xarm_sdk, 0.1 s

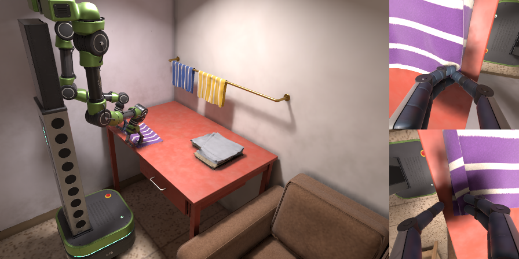R 318 -89 802, 11 0 -99, 99 -5 11, 37, tips 0 -28 145, 12 26 146, -12 26 146. L 328 140 809, 20 1 -98, -98 -5 -20, 0, tips 0 5 146, 12 -5 147, -12 -5 147. Base. Camera -308 -1535 1747, 54 70 -47, 80 -60 4
right.set_servo_cartesian([318.4, -89.0, 801.5, 174.0, -0.5, 87.0])
right.set_gripper_position(248)
right.move_thumb(0.0, -27.6, 145.3)
right.move_index(11.5, 26.1, 146.3)
right.move_middle(-11.5, 26.2, 146.2)
left.set_servo_cartesian([328.3, 139.7, 809.4, -168.3, -0.2, -87.2])
left.set_gripper_position(0)
left.move_thumb(0.0, 4.6, 146.0)
left.move_index(11.5, -5.1, 147.4)
left.move_middle(-11.5, -4.9, 146.6)
base.move(0.0, 0.0, 0.0)

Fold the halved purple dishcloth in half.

right.set_servo_cartesian([322.5, -87.0, 805.1, 173.0, -1.0, 87.1])
right.set_gripper_position(285)
right.move_thumb(0.0, -30.3, 145.2)
right.move_index(11.5, 29.3, 146.2)
right.move_middle(-11.5, 29.4, 146.1)
left.set_servo_cartesian([330.6, 139.8, 822.9, -166.3, 0.1, -87.2])
left.move_thumb(0.0, -21.3, 130.0)
left.move_index(11.5, 15.7, 136.2)
left.move_middle(-11.5, 14.5, 136.5)
base.move(-0.1, 0.0, 0.0)
